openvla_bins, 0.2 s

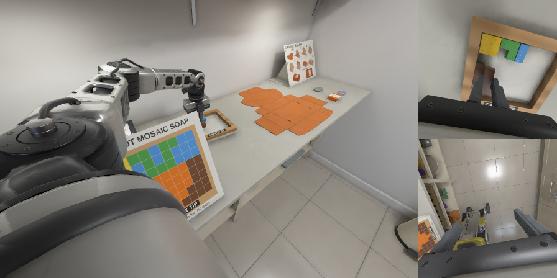R 414 116 24, 0 74 67, 66 50 -56, 110. L -53 -85 733, 1 74 67, 88 -33 34, 18. Base. Head 49 42. Camera 495, 0 -74 -67

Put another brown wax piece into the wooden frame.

128 128 128 128 128 128 255 127 128 128 128 128 128 0 128 128 128 128 128
